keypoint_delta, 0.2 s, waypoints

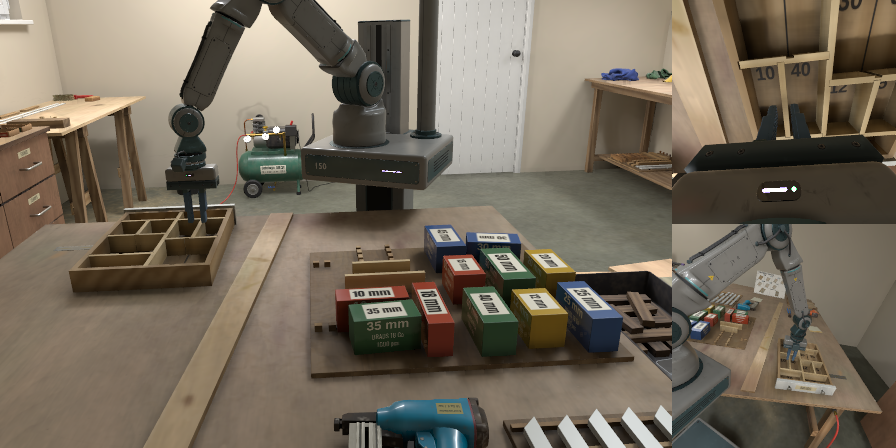R -335 413 1232, 0 100 -1, -100 0 -4, 19. Base. Camera 485, -1 34 94, 100 3 0

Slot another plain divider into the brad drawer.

R567464462499500492501500511 B500500500
